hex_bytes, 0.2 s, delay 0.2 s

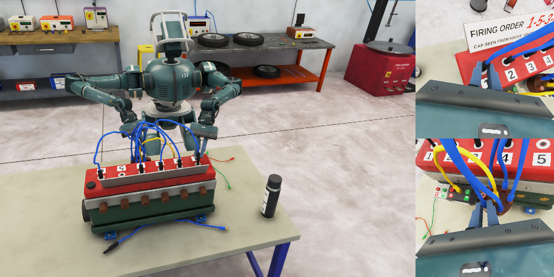R -250 727 1026, 46 70 -55, -78 2 -63, 11. L -5 682 934, -18 71 -68, -97 -1 24, 13. Base. Camera 954, 3 54 84, 100 -5 0

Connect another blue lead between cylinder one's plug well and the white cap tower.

7F380180E8017F37FBFF77EB804818800800800FF9800800800
